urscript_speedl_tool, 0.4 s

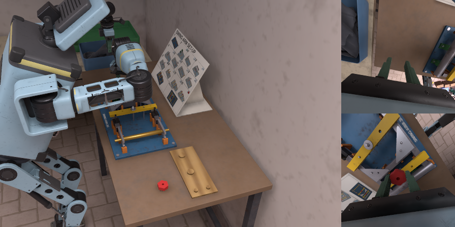R -200 897 1422, 0 100 0, -98 0 19, 40. L -310 855 1727, -1 100 0, 33 0 -94, 36. Base. Camera 1036, 1 60 80, 100 -2 0

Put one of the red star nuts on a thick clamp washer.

speedl(in_tool([-0.052, 0.020, 0.047, 0.01, 0.01, -0.16]), a=5) # right
rq_move(187) # right
speedl(in_tool([0.000, 0.000, 0.000, 0.00, 0.00, 0.00]), a=5) # left
rq_move(172) # left
set_base([0.000, 0.000, 0.000])
